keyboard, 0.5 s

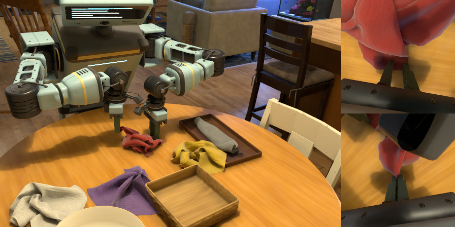R -172 662 1111, 1 100 -1, 9 -1 -100, 2. L -30 704 1147, 0 100 -1, -50 1 87, 22. Base. Camera 717, 2 47 88, 100 -5 0

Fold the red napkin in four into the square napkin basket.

R> z2 L> a1 f1 x5
